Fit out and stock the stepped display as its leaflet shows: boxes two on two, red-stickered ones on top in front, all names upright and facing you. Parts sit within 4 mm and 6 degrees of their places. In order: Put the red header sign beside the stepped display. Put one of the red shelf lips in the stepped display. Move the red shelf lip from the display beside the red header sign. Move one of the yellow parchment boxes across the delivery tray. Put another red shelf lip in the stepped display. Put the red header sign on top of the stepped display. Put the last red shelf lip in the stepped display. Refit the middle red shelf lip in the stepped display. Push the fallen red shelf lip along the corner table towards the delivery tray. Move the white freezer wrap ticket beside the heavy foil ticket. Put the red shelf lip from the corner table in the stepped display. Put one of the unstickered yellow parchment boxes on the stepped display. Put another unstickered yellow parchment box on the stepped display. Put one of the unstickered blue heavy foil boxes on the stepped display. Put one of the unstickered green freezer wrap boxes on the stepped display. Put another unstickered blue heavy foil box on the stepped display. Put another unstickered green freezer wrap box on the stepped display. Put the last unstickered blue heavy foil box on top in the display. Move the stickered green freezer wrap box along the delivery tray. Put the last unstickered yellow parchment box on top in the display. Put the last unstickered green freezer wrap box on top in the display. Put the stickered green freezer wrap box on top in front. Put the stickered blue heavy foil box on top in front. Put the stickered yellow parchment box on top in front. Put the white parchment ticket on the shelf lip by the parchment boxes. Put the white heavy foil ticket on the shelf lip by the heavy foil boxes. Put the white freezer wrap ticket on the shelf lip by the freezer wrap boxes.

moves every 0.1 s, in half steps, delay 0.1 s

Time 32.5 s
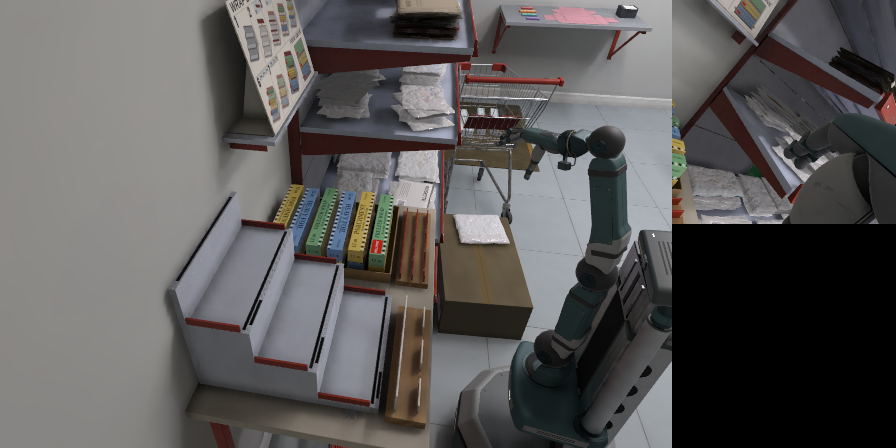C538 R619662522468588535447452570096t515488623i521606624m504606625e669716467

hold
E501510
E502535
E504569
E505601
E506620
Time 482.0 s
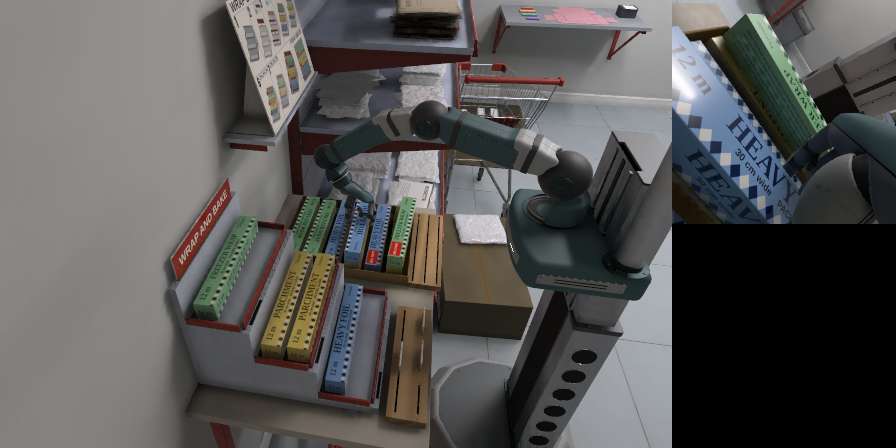C538 R517728538496597475598500482035t515512625i515581626m507544574e557630516

Rt500505500i500495500
Rt500504500i500495500
Rt500499500i500495500
Rt500499500i500499500
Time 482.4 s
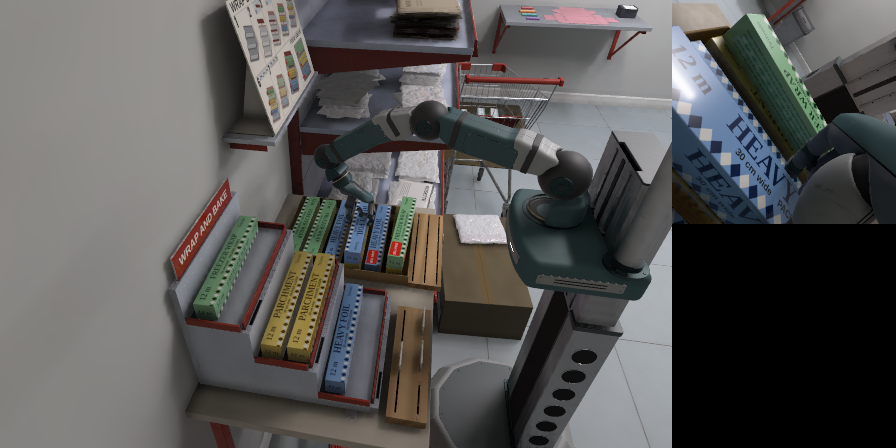C538 R517728538496597475598500482030t515515625i515575626m507544574e557630516

Rt500505499i500495499
Rt500511498i501490498m500500497
R500496500t501514498i502487497
R500474498500498502500m500500497
R499450494499496504500t501514498i502486497m500500497
R495428472496484513500i501487498m500500497
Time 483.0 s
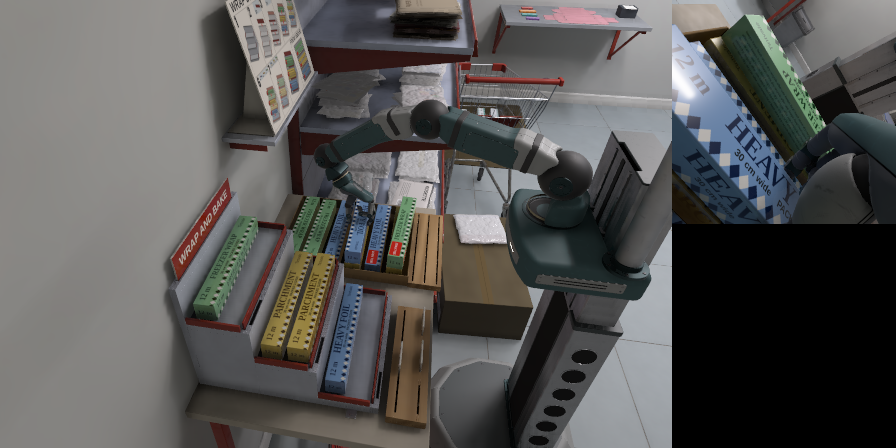C538 R516725538495597475599501483027t515517624i516573625m507544570e558626515

R493422450494470523500m500500497
R492432434494458532500
R495450428492454532500m500500497
R495464428492452532500
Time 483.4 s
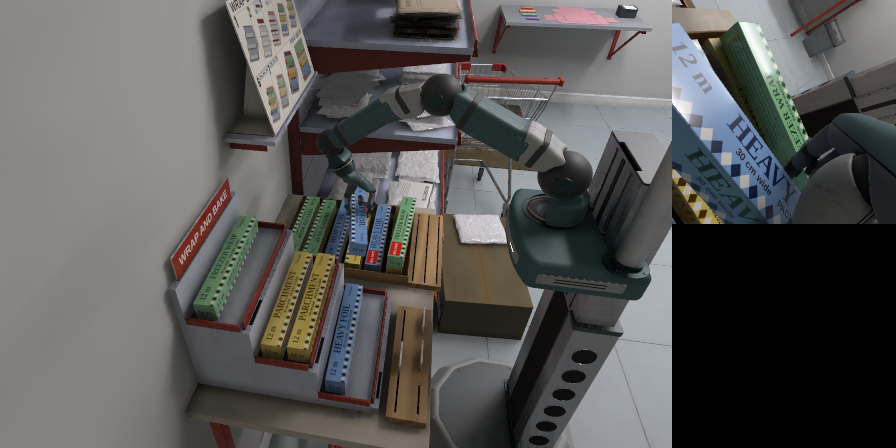C538 R515711527484594469598518506027t515517624i516573625m507544567e563604506

R495472432494450532500m500500497
R497476431494450532500
R500478433496450531500
R502480435497450529500
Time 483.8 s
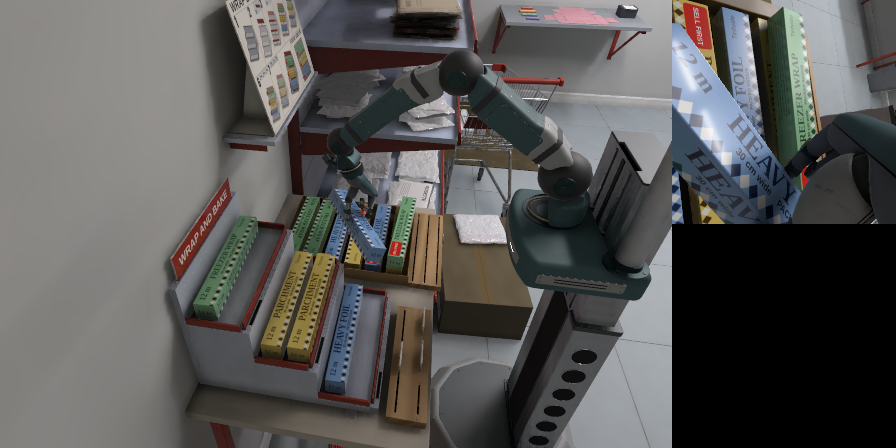C538 R513705511477588458583540538027t515517624i515574625m507544564e570590496

R502482436497448529500
R502482436499448529500
R505484438501448528500
R505486440501448528500
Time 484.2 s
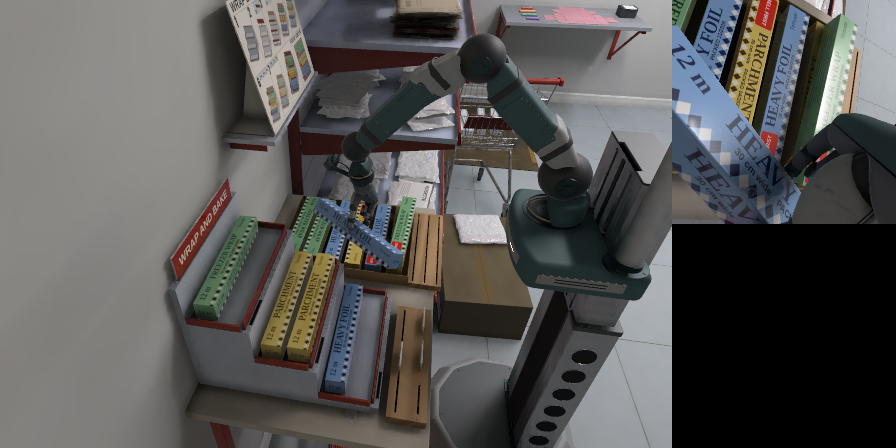C538 R513702497476582448554555563026t515517624i515574625m507544563e577581488

R507486440503448528500
R507486442505448526500
R507488442505448526500
R507490442507448527500
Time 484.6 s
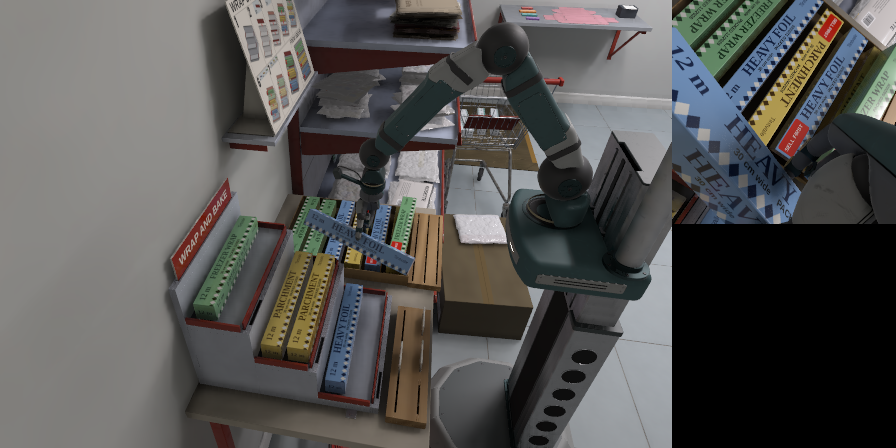C538 R515699484482579442515560578026t515517624i515574625m507544563e584575482

R508490444509448527500
R510490443509448527500
R510492443511450526500
R510494443511450526500
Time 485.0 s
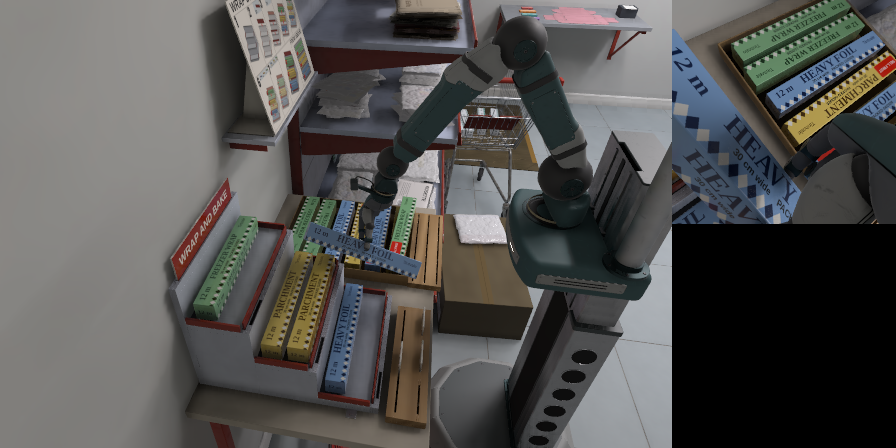C538 R517697473489580442473554580026t515517624i515574625m507544563e590571477

R512496445513450528500
R512496445513450528500
R512496447515452528500
R514496446518452529500
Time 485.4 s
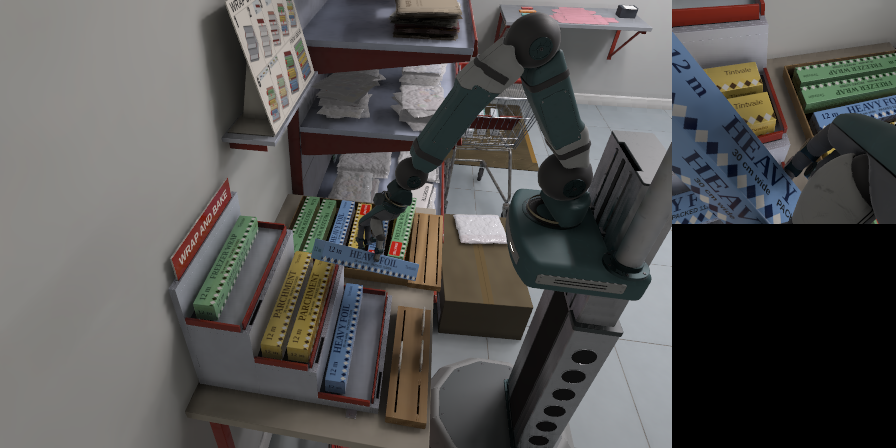C538 R519697462493584447437537568026t515517624i515574625m507544563e593569474

R515498448518452529500
R517502448520452531500
R517506450520454531500
R517512452520456531500
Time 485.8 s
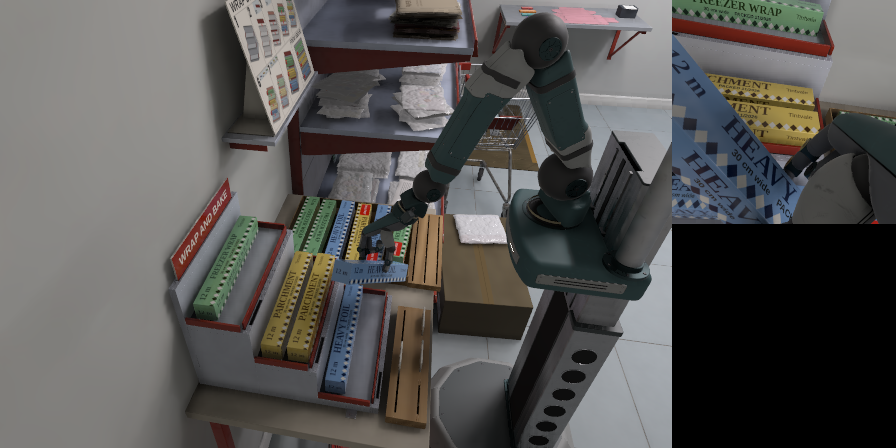C538 R522697453491590457411513544026t515517624i515574625m507544563e593569470

R516518454520460529500
R513530463515470524500
R510536476509480517500
R506526487
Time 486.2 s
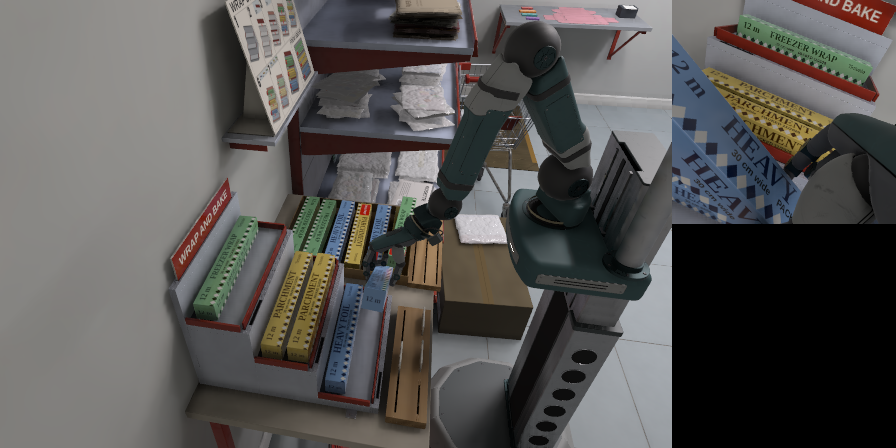C538 R525702445484592465403491521026t515517624i515574625m507544563e586574466

R503510493500496502500
hold
R502498500
R500502500
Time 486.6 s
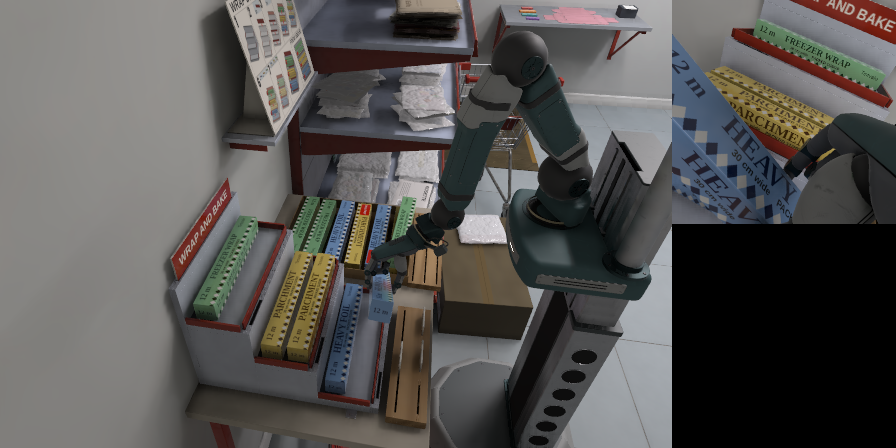C538 R525705444483592466402488518026t515517624i515574625m507544563e584575465

R497516496498500500500
R495532493
R495542493498500500500
R497544494496500501500
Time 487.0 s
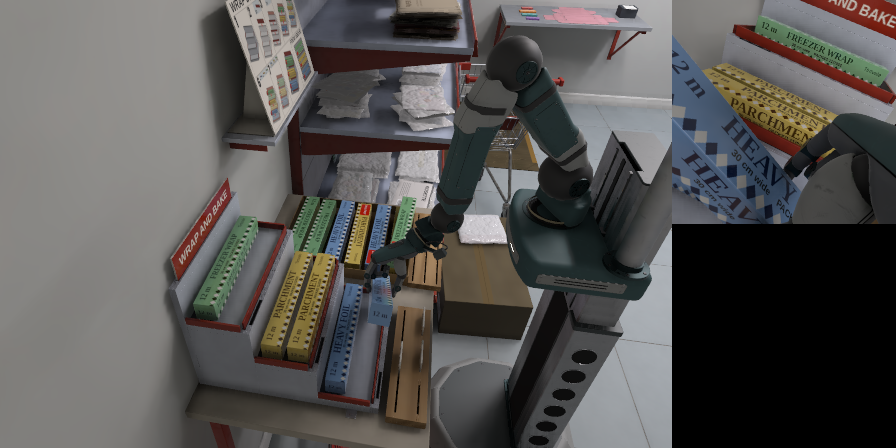C538 R524709443483592465402488518026t515517624i515574625m507544563e578580463

R495542487494500501500
R491542475493500503500
R490546469493500503500
R490550469490500502500
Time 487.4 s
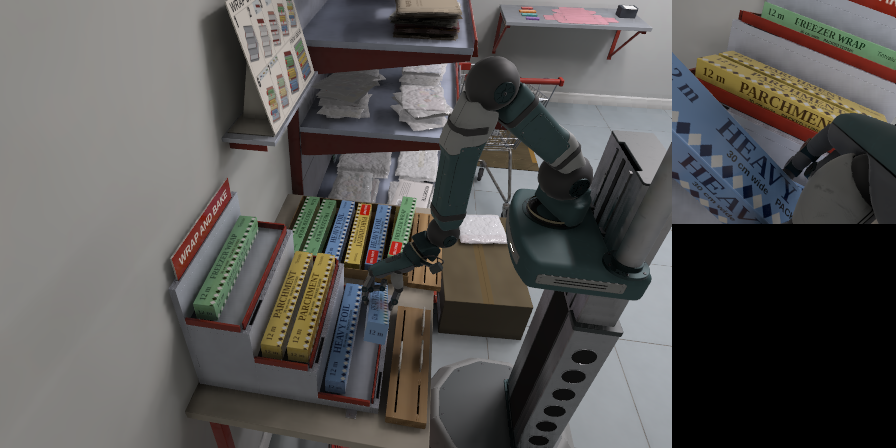C538 R523718440481591462402488518026t515517624i515574625m507544563e569589459

R491554473492500501500
R490556478494500503500
R491550483496500503500
R494540489496500501500
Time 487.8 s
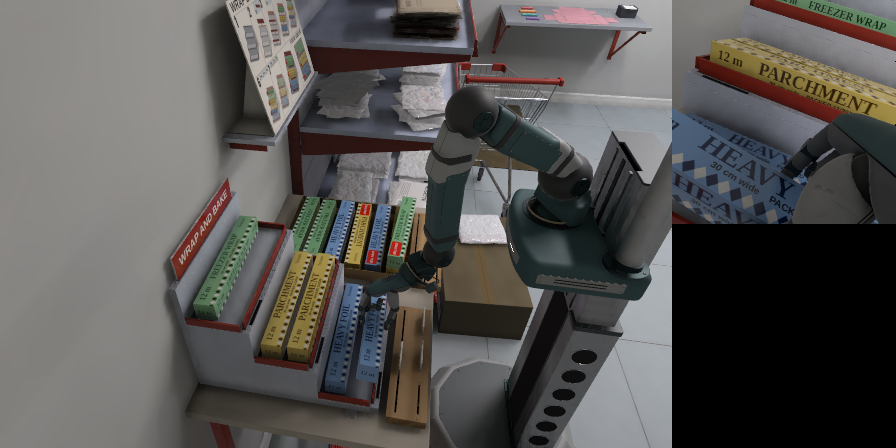C538 R521730434480588458403487519026t515517624i515574625m507544563e561602454

R499520494
R502506500
hold
Rt502513498m500501499
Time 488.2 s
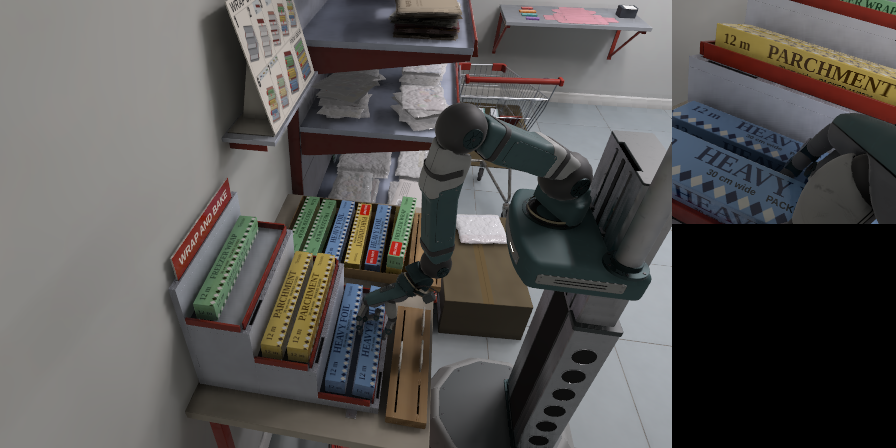C538 R520734433480588457403487519027t515517624i515574625m507545563e559605454

R500500500t502510499i501490498
R502500500t500503500i500496500m500499500
R504498499t500499500i500501500m500499501
R504498499t500497500i500503500
R504498499498500502500t500496500i500504500
R502492500500498510500
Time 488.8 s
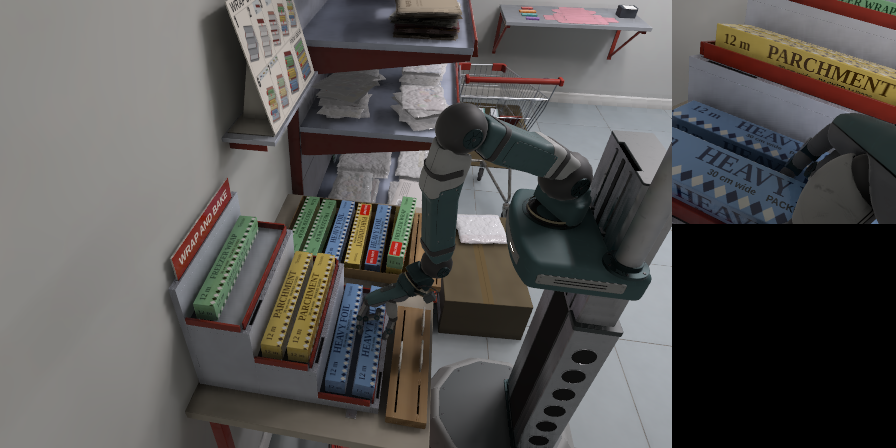C538 R521734433480588457403487519030t515515624i515577626m507544564e559605453

R502488502499496518500t500499500
R502488502497496527500
R503492504495498529500
R496498503498498521500m500500503
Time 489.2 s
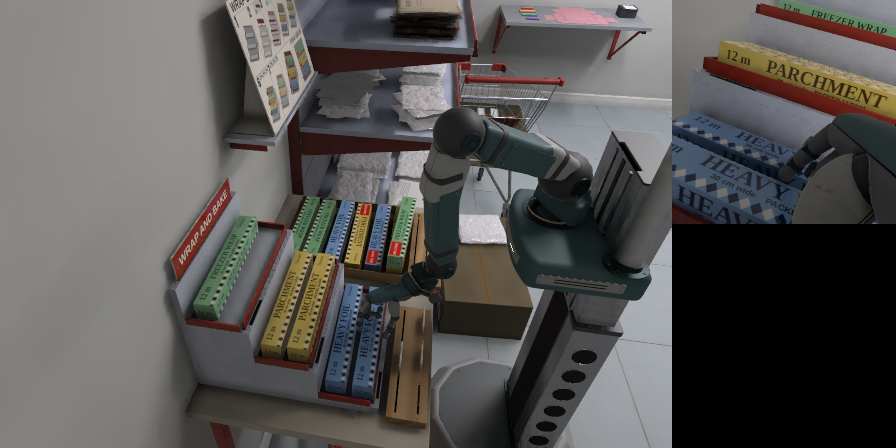C538 R521731433468584455405473517033t515513624i515579626m507544564e557610453

R488500502m500500506
R486500503500500502500m500499507
R492500501t500501500m500500506
hold
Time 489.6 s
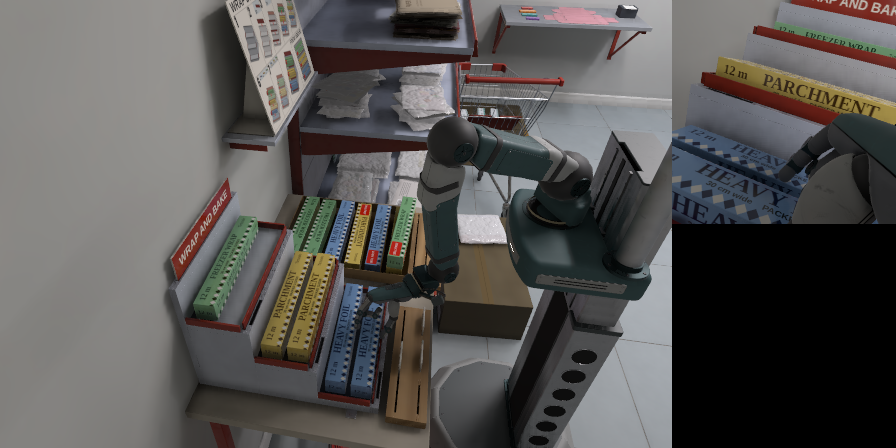C538 R519731434463581455407468517033t515513624i515579626m507543570e556612453

hold
hold
R506476501t500502500
R509450506500500502500
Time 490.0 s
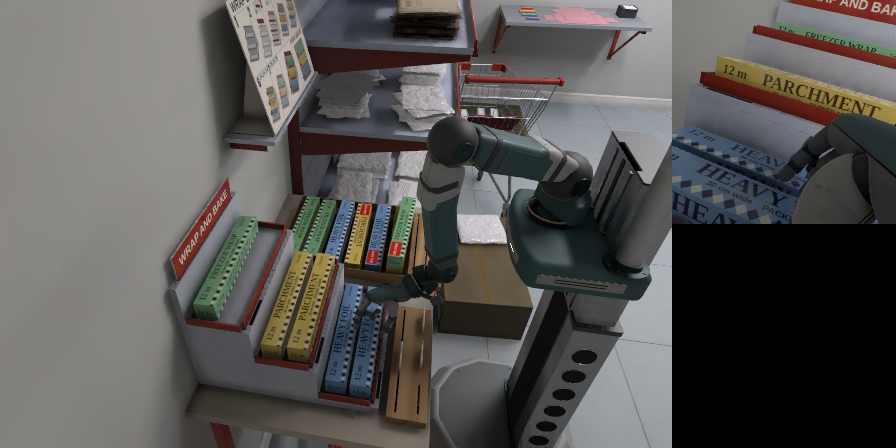C538 R519730434463581455407468517033t515513624i515579626m507544573e557610453

R502424522506502501500t500501500
R489414541512504500500m500500501
R472414558518506501500
R458422571522506500500
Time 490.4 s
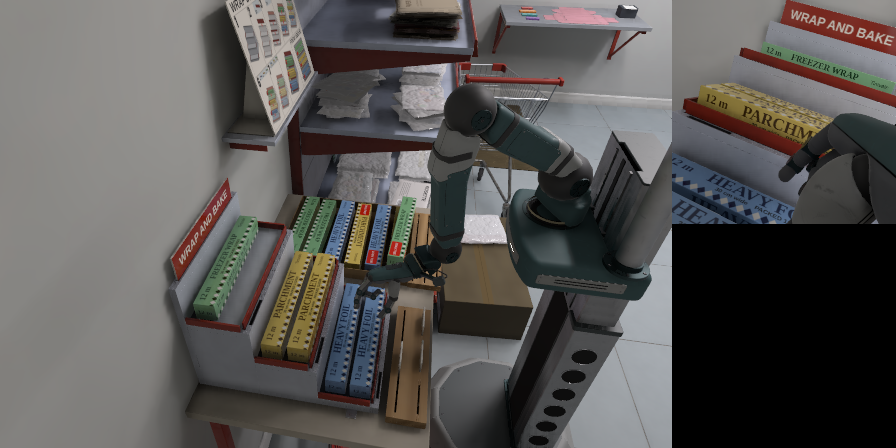C538 R517713441462584462408466517032t515514624i515579626m507544573e566592460

R450434581524508496500
R447446587523508494500m500500501
R446458594525508491500
R446466600525508491500
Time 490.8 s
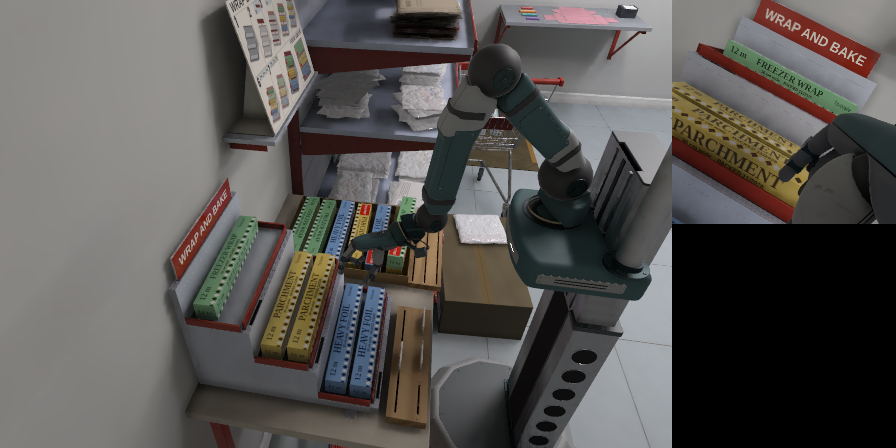C538 R506702459464591479407467516032t515514624i515579626m507544574e576580471

R448478603522508490500
R449488607522508486500
R452498611521508484500
R456506612519506484500
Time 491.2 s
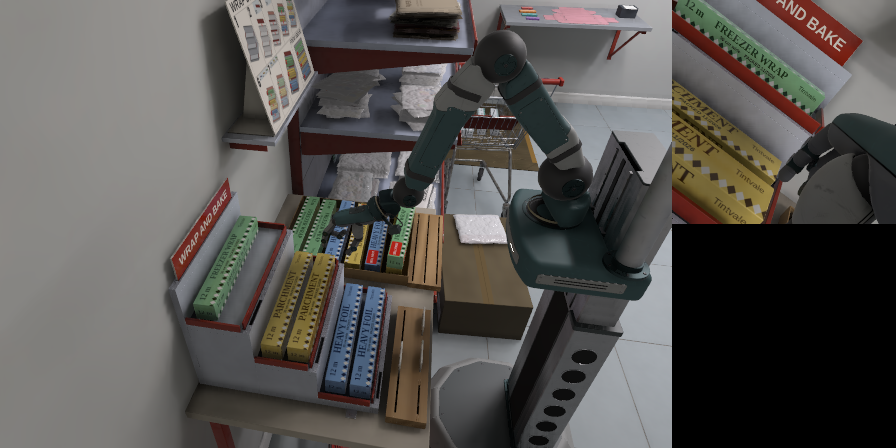C538 R496699480472596495405473516032t515514624i515579626m507544574e578578479

R460514613517506483500
R464518613515506481500
R469522614513506481500
R473526615513504481500
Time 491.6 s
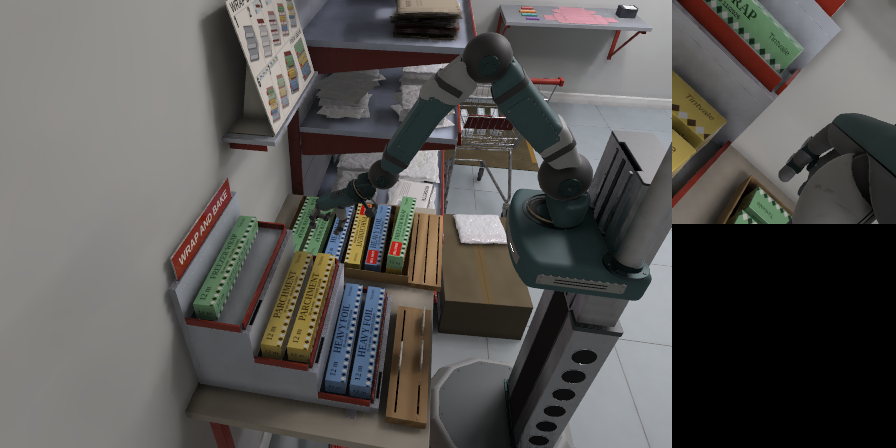C538 R489703503485599506403484517032t515514624i515579626m507544574e574583488

R477530616511504482500
R481532614509504482500
R487538612509502482500
R490544610507502482500
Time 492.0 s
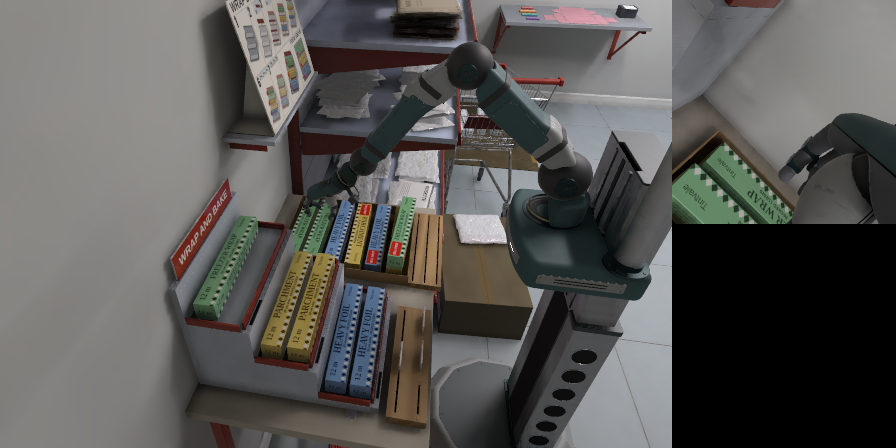C538 R485710526499599513402497519032t515514624i515579626m507544574e569592498

R495554601505502485500
R498560588504502487500
R501560561502500491500
R502550532
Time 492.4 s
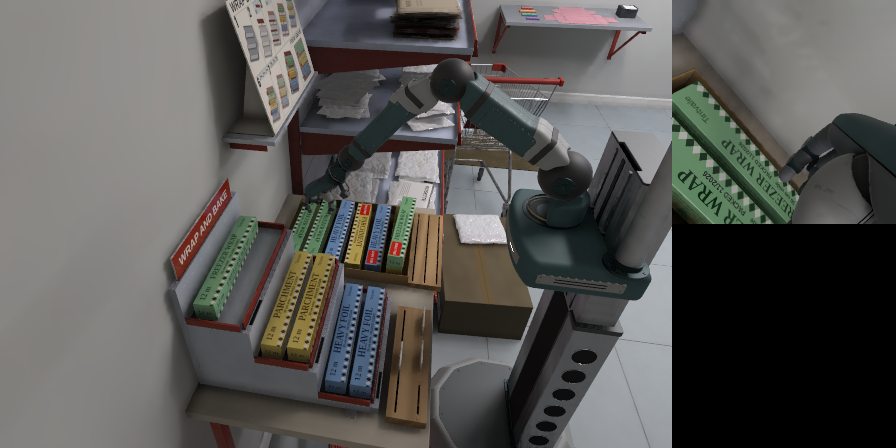C538 R484722544509598515402506520032t515514624i515579626m507544574e563604508

R502530512502500500500
hold
R500500502
hold
R500502500
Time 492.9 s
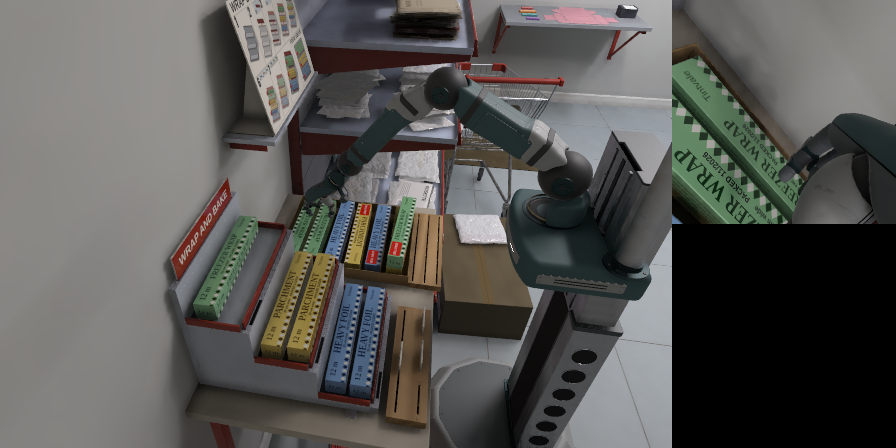C538 R484726545509598516402506520032t515514624i515579626m507544574e562607509

R500514500500500498500
R500526500497500494500
R498534502497500493500
R496534503497500493500
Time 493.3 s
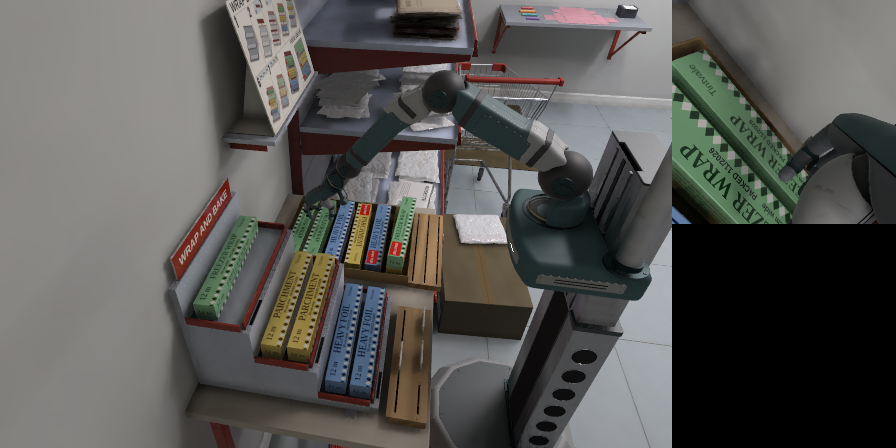C538 R484730546513598514402510520032t515514624i515579626m507544574e561611510

R500530500
R500522498
R496510501500500500500
R496506501
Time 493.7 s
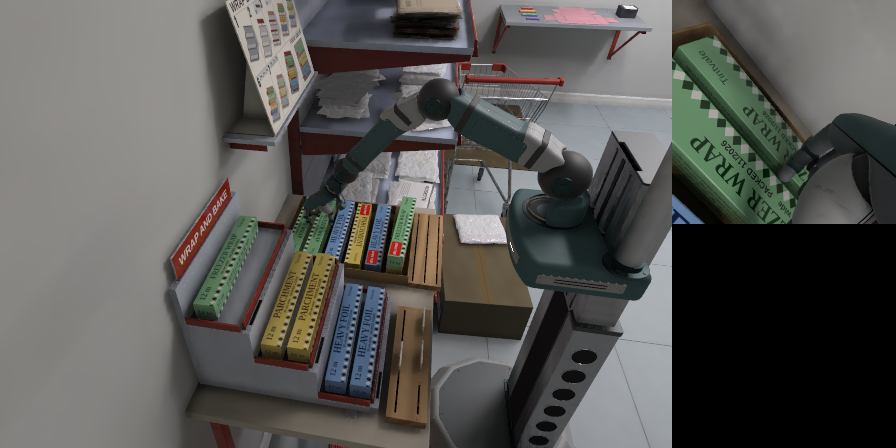C538 R484735546515598513403512520032t515514624i515579626m507544574e559615510

R496504501497500496500i500501500
R494504501497500494500
R489502504497500494500i500502499
R486500503i500503499
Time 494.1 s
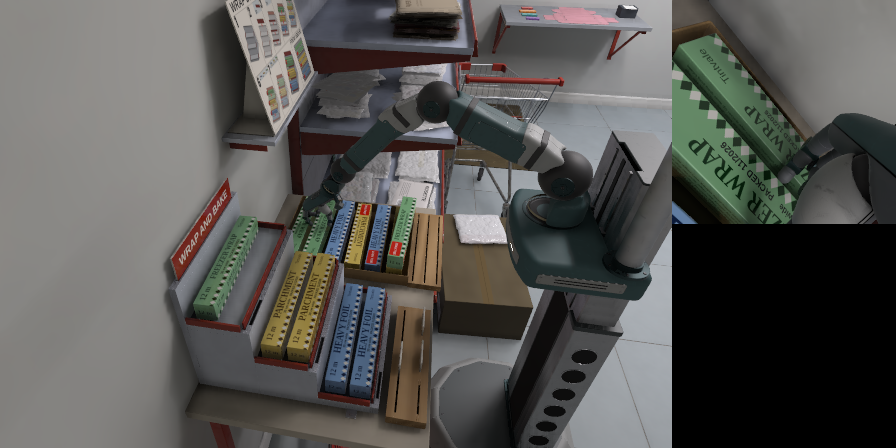C538 R483735546518598512403515520031t515514624i515577625m507544574e558617511

R494494501503500506500i500504500
R506490499507500515500i500504500
R514492497510500521500i500501500
R513500495510500521500i500499500
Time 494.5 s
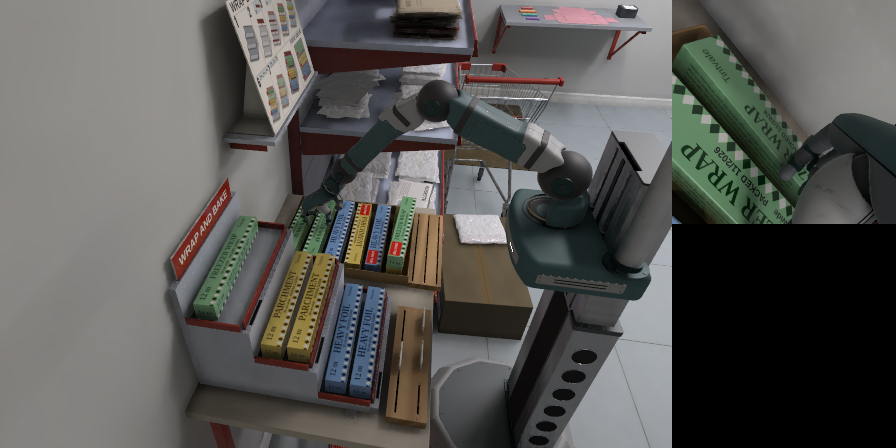C538 R483734546509598516402506520033t515514624i515581625m507544574e559614510

R509514496507500513500
R504520499
R502516500
R500508500
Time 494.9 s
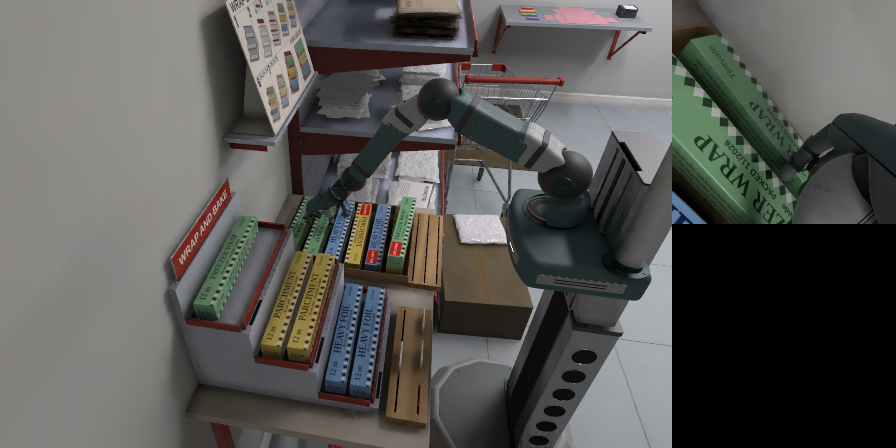C538 R484737546504598519402500520032t515514624i515580625m507544574e559615510

R500512500
R500518500
R500514500
hold
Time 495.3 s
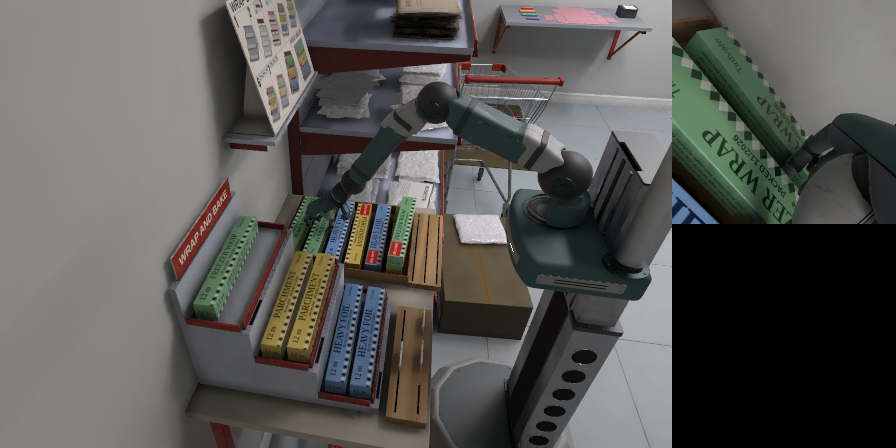C538 R484740546504598519402500520032t515515624i515580625m507544574e558617511

Rt500499500
hold
Rt500504500i500495500
Rt500505500
Ri500495500
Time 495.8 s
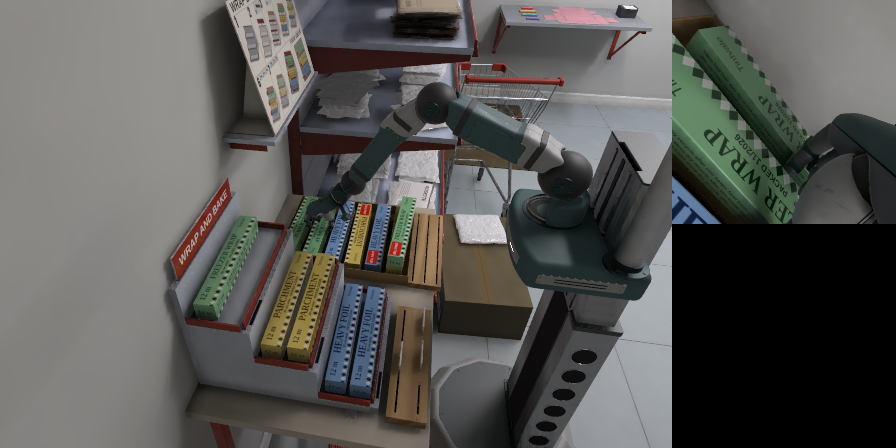C538 R484740546504598519402500520028t515517625i515577625m507544574e558617511

Rt500501500i500499500
Rt501506499i501494499m500500498
Rt501511498i501489498m500500497
R500496500t501513498i502487498m500500497
R500476500t500513498i501487498m500500497
R500450500i501487498m500500497
R500422500t501513498m500500497
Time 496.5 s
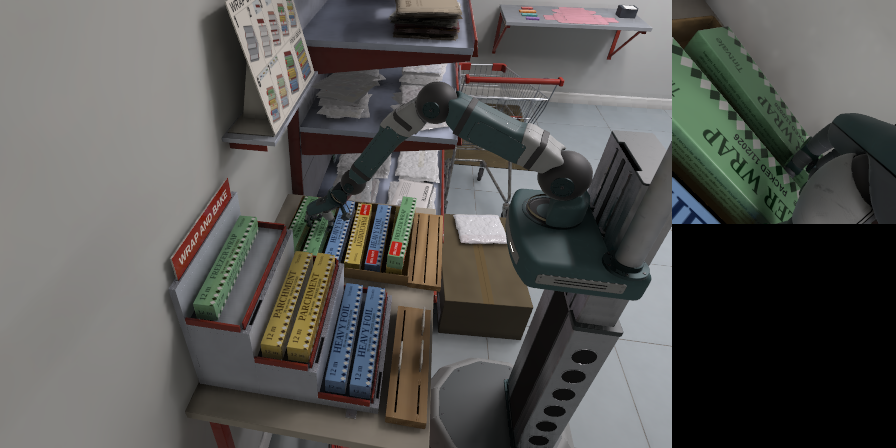C538 R484737546504598519402500520026t515518624i515575625m507544570e560613510

R500400498502498502500m500500497
R501388494
R502386491502498502500m500500497
R512388490502498502500
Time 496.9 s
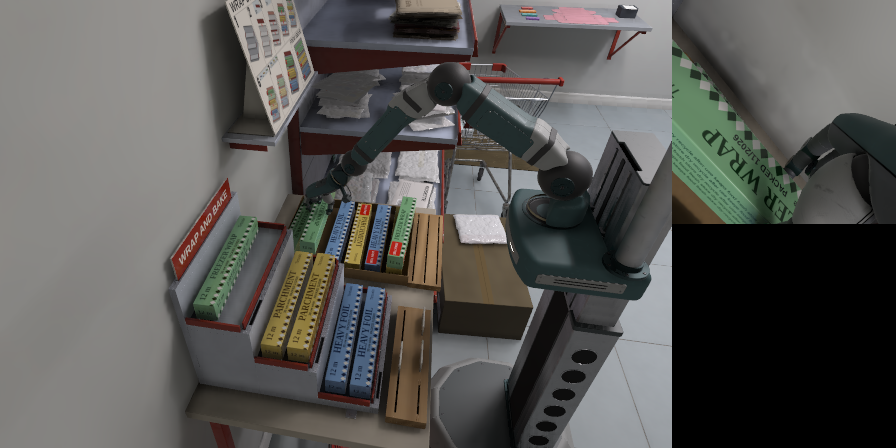C538 R484716545502598520402499519026t515518624i515575625m507544567e567598506

R528396489502498502500m500500497
R558430485504498499500
R586470482504498497500
R600512479503500495500m500501499
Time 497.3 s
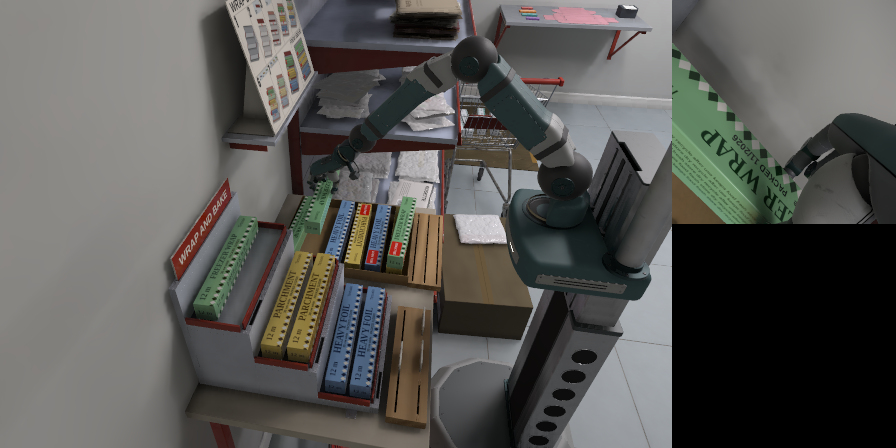C538 R492699542501597522402497517026t515518624i515575625m507544564e578584501

R598538482503500495500
R588560483
R575568486501500496500
R549564491
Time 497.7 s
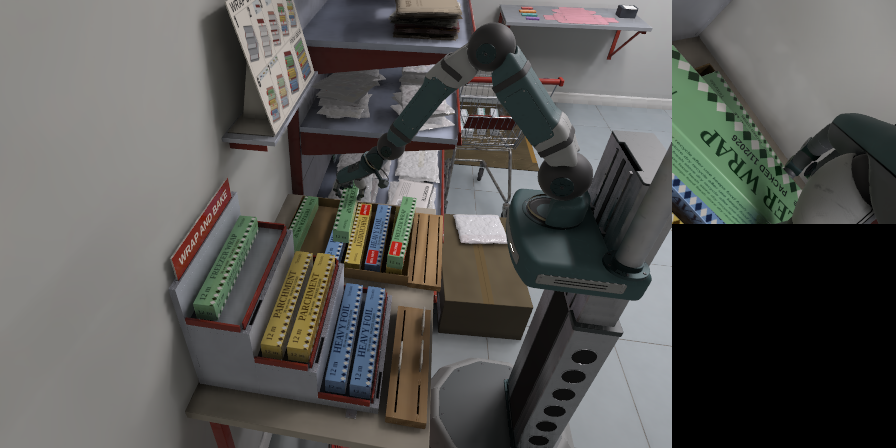C538 R512708538503597525401499517026t515518624i515575625m507545563e581582502

R526554495
R510532498
hold
R500500502500500500500
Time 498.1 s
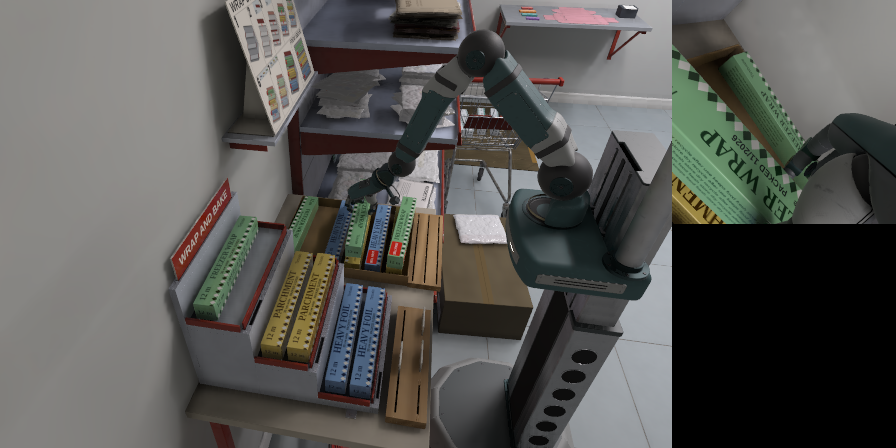C538 R517717537504597525402500517026t515518624i515575625m507545563e577586504

R500498502
hold
hold
R498512498
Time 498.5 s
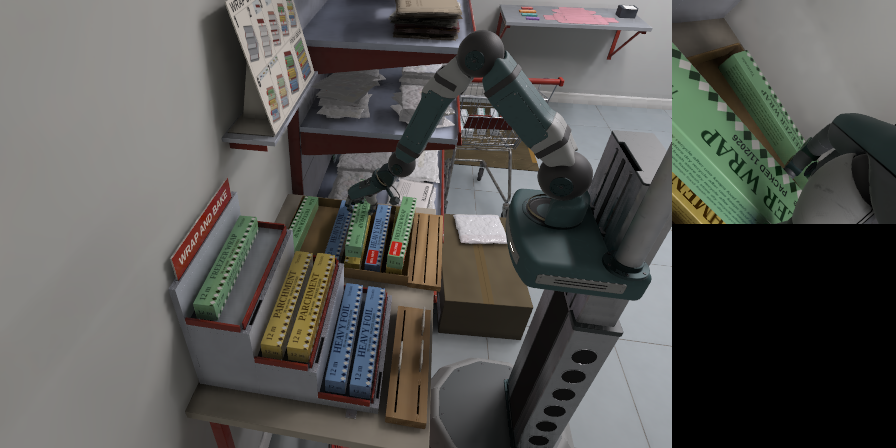C538 R517717537504597525402500517026t515518624i515575625m507545563e577586505

R496528499
R496536499500500498500
R498536500
R500532502
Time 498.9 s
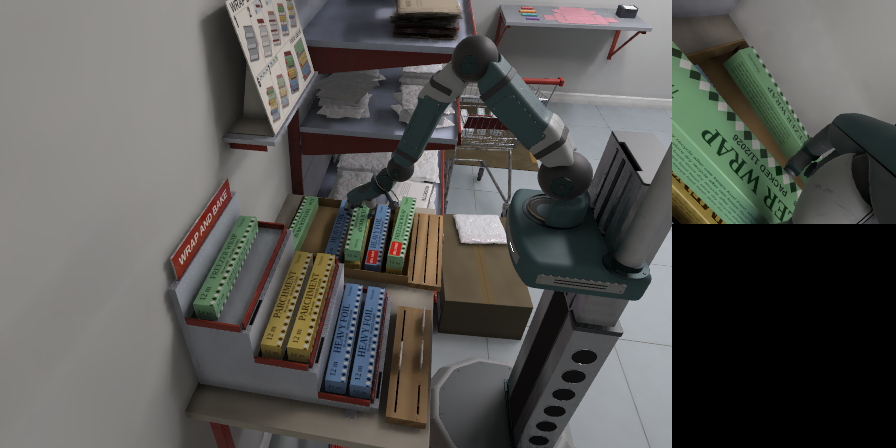C538 R516722537505597524401501517026t515518624i515575625m507545563e573590506

R501530504
R501520504
hold
hold
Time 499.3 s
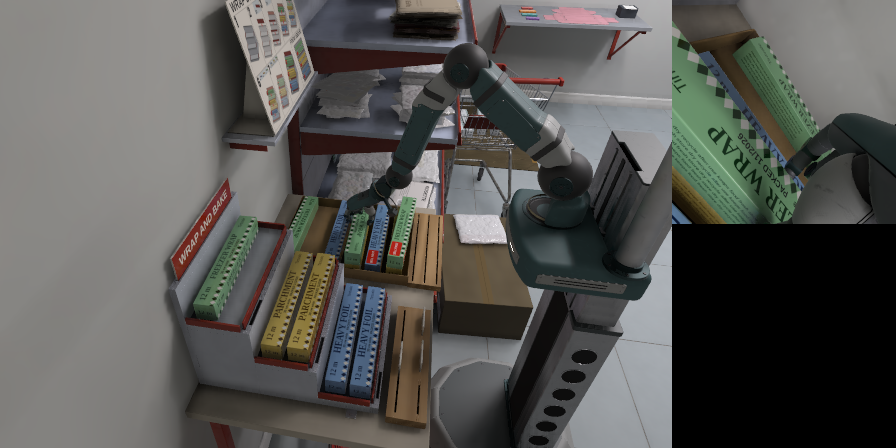C538 R516728538505597524402501517026t515518624i515575625m507545563e571594508

hold
R500500500t500507499i501494499
Rt499500500i500499500
Rt500498500i500502500
Rt500496500i500504500
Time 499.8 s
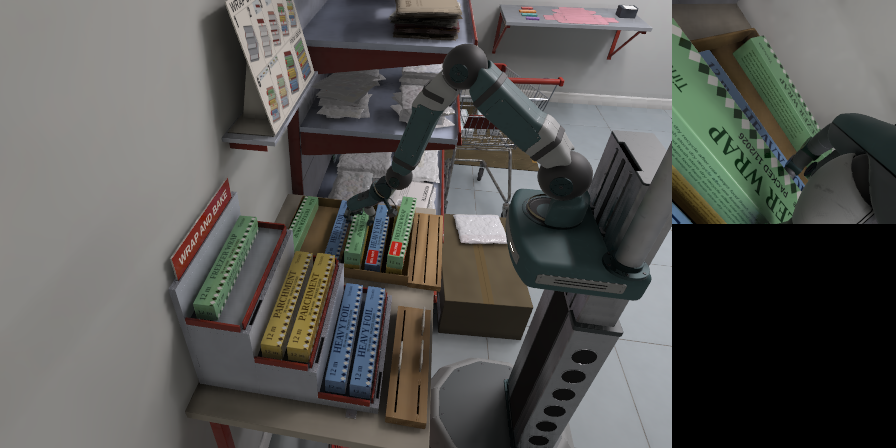C538 R516728538505597525402501517029t515517625i515576625m507545563e571594508

Rt500496500i500504500
hold
Rt500498500m500499505
Ri500501500m500499506
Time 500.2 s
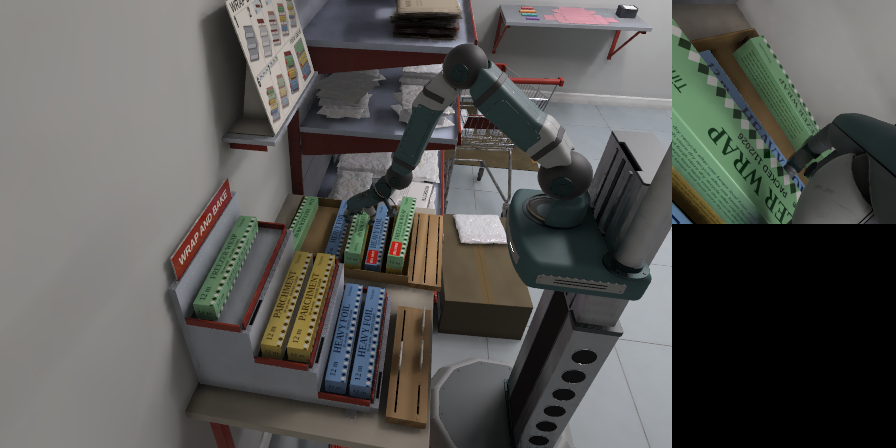C538 R516728538505597525402501517034t515513625i515580625m507544564e571594508

Rm500500506
Rm500500506
Rm500500505
hold
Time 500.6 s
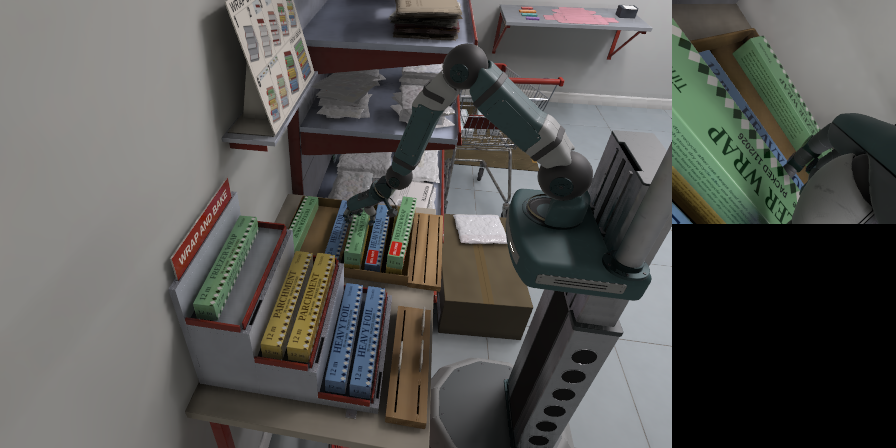C538 R516728538505597525402501517034t515513624i515580625m507544572e571594508

hold
R500480500498504500500t500499500i500501500m500500501
R498464498492508500500
R495462495481520497500
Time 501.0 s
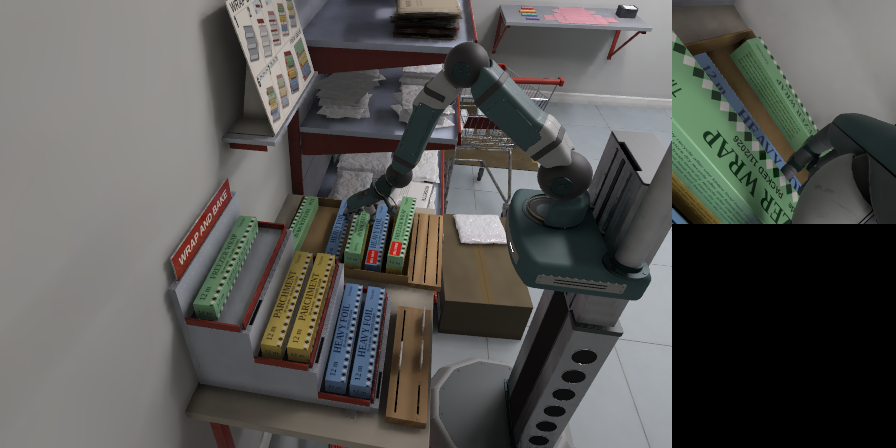C538 R516724538506597522402501520035t515512624i515581625m507544574e573591507

R492474491469534496500
R490482492464542494500
R490488492464544493500
R491488494466546492500
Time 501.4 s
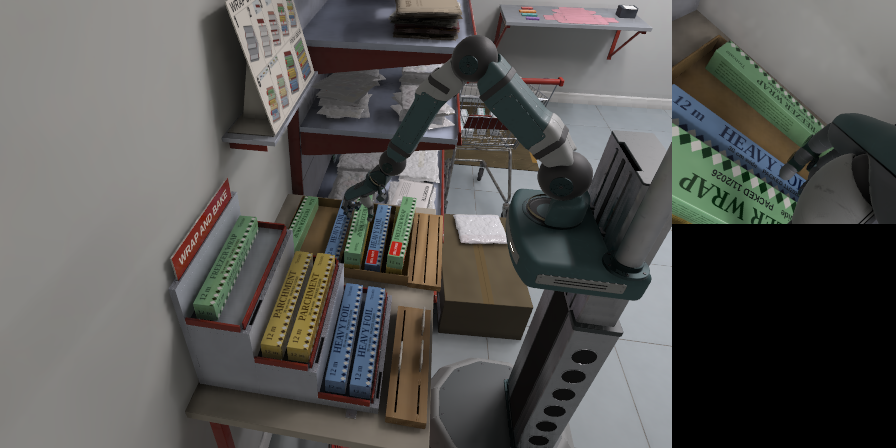C538 R515720535512599496411512544036t515512624i515581625m507544574e575589506

R493488493468546492500
R493490493470548489500
R495492493471548489500
R495492493473550489500
